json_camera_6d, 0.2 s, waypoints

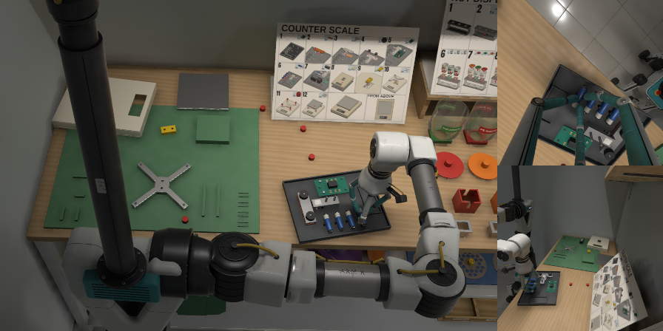R 310 130 1577, -5 58 81, -98 14 -16, 14, tips 0 -9 200, 14 8 199, -13 8 200. Base. Camera 2161, 5 -59 -81
{"arm": {"position": [0.310, 0.130, 1.577], "rotation": [0.202, 0.802, -0.562, -0.978, 0.138, -0.156], "gripper": 0.014, "thumb": [0.000, -0.009, 0.200], "index": [0.014, 0.008, 0.199], "middle": [-0.013, 0.008, 0.200]}, "base": [0.000, 0.000, 0.000]}

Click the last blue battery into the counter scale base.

{"arm": {"position": [0.310, 0.133, 1.582], "rotation": [0.203, 0.802, -0.562, -0.978, 0.138, -0.156], "gripper": 0.014, "thumb": [0.000, -0.008, 0.200], "index": [0.014, 0.008, 0.199], "middle": [-0.013, 0.008, 0.199]}, "base": [0.000, 0.000, 0.000]}
